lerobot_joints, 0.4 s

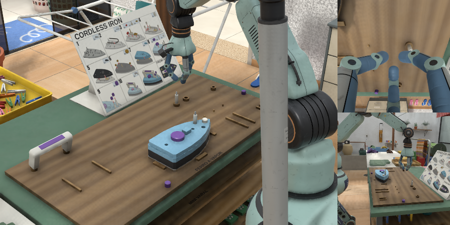R joints 20 32 84 3 58 9, 512 -193 149, -2 0 -100, 86 -52 -2, 20, tips 0 -18 146, 15 9 146, -15 9 147. Torso joints 281. Base. Camera -476 990 912, 57 -65 -50, -75 -66 0
{"j1.pos": 20.5, "j2.pos": 31.5, "j3.pos": 84.2, "j4.pos": 2.9, "j5.pos": 58.3, "j6.pos": 9.2, "grip.pos": 14, "thumb_x.pos": 0.0, "thumb_y.pos": -18.0, "thumb_z.pos": 146.3, "index_x.pos": 15.3, "index_y.pos": 8.6, "index_z.pos": 146.3, "middle_x.pos": -15.5, "middle_y.pos": 8.9, "middle_z.pos": 146.5, "t1.pos": 280.8, "forward.pos": 0.0, "left.pos": 0.0, "turn_left.pos": 0.0}

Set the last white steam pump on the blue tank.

{"j1.pos": 21.3, "j2.pos": 42.4, "j3.pos": 73.9, "j4.pos": 3.0, "j5.pos": 56.8, "j6.pos": 7.7, "grip.pos": 14, "thumb_x.pos": 0.0, "thumb_y.pos": -17.4, "thumb_z.pos": 146.3, "index_x.pos": 15.5, "index_y.pos": 8.6, "index_z.pos": 146.2, "middle_x.pos": -15.1, "middle_y.pos": 8.8, "middle_z.pos": 146.5, "t1.pos": 280.8, "forward.pos": 0.0, "left.pos": 0.0, "turn_left.pos": 0.0}
